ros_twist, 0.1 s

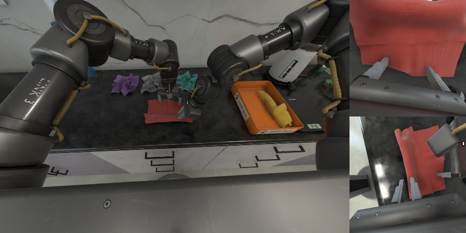R 429 -50 73, 14 38 -91, 99 -3 14, 15. L 562 -1 14, 0 -1 -100, 20 98 -1, 99. Base. Head -3 56. Camera 120 -4 521, 56 -3 -83, -5 -100 0

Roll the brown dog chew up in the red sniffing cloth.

right_twist: {linear: {x: 0.024, y: 0.060, z: -0.026}, angular: {x: -0.20, y: -0.12, z: -0.02}}
right_gripper: {position: 0.010}
left_twist: {linear: {x: 0.000, y: 0.000, z: 0.000}, angular: {x: 0.00, y: 0.00, z: 0.00}}
left_gripper: {position: 0.099}
cmd_vel: {linear: {x: 0.000, y: 0.000}, angular: {z: 0.00}}
head: {pan: 0.00, tilt: 0.00}
